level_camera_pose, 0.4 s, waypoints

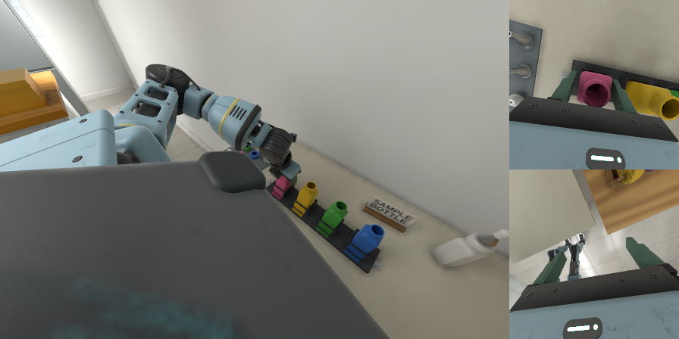R 412 308 -253, 1 100 0, 52 -1 -85, 110. L 116 471 411, 29 91 28, 69 0 -73, 62. Base. Head 58 47. Camera 559, 0 73 69, 100 0 0
R603577187501600500552499415110 L529618353529591528569500427062 B500500500 E500500

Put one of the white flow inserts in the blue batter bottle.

L528598353517595525581501442032
